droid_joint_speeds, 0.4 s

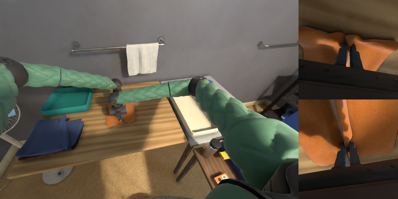R joints 73 20 -98 97 71 -79 80, 696 87 800, 0 0 -100, 0 -100 0, 8. L joints 93 22 -126 83 -82 56 57, 851 83 801, 0 0 -100, 0 -100 0, 9. Torso joints 730. Base. Camera 146 -16 1493, 71 -15 -69, -21 -98 0

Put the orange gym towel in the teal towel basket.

[0.01, 0.01, 0.01, 0.02, 0.00, -0.01, 0.01, 0.95, 0.01, 0.01, 0.00, 0.01, 0.00, 0.01, 0.00, 0.94, 0.000, 0.000, 0.000, 0.000]
